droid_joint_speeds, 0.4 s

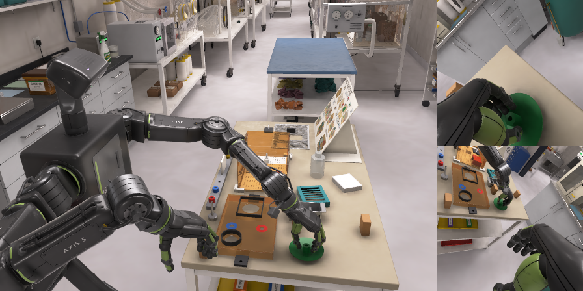R joints 114 79 -89 109 114 -76 -17, 409 -310 1113, 0 0 -100, 64 76 0, 63, tips 15 8 125, 21 86 126, 4 86 126, -13 86 122, -28 88 109. L joints 83 17 -102 61 61 -47 53, 663 74 845, 0 0 -100, -99 14 0, 27, tips 15 -25 124, 21 -68 126, 4 -68 125, -12 -68 122, -28 -70 109. Torso joints 407. Base. Camera 620 -908 1665, -19 88 -44, 98 19 -5

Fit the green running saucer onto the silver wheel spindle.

[0.00, 0.00, 0.00, 0.00, 0.00, 0.00, 0.00, 0.35, 0.000, 0.000, 0.000, 0.000, 0.000, 0.000, 0.000, 0.000, 0.000, 0.000, 0.000, 0.000, 0.000, 0.000, 0.000, 0.00, 0.00, 0.00, 0.01, 0.00, 0.00, 0.00, 1.00, 0.004, -0.030, -0.011, -0.001, 0.015, -0.006, 0.000, 0.005, -0.003, 0.000, 0.008, 0.000, 0.000, 0.008, 0.000, 0.000, 0.000, 0.000, 0.000]
